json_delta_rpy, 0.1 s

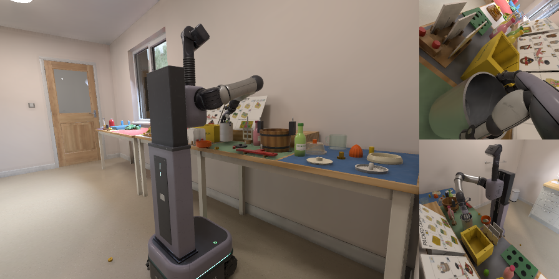R 459 116 887, 0 1 -100, 17 99 1, 81, tips 14 -9 103, 18 97 99, 3 96 101, -12 93 101. Base. Camera -633 -916 998, 66 74 -15, 74 -67 -3

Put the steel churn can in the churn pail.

{"arm": {"position": {"x": 0.1, "y": 0.0, "z": 16.0}, "grip": 0.97, "thumb": {"thumb_x": -1.5, "thumb_y": -0.1, "thumb_z": 0.0}, "ring": {"ring_x": 0.6, "ring_y": -1.2, "ring_z": -0.1}}}
